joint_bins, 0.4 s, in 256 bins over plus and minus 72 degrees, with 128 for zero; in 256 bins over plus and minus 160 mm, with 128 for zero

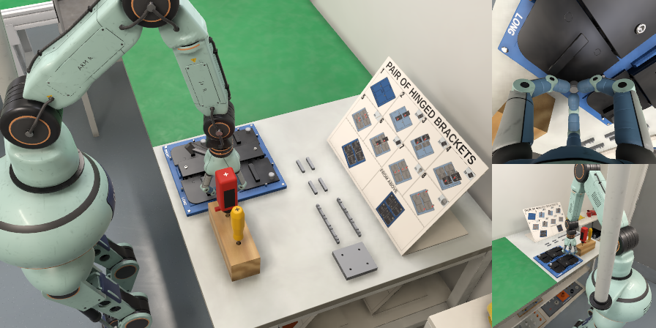R joints 12 37 125 7 12 -33, 374 -79 829, 1 1 -100, 97 25 1, 13, tips 0 -15 133, 13 7 133, -13 7 133. Torso joints 310. Base. Camera 117 -953 1927, 23 63 -74, 94 -35 -1

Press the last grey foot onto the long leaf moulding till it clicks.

128 128 128 128 128 128 36 128 128 128 128 128 128 128 128 128 128 128 128 128
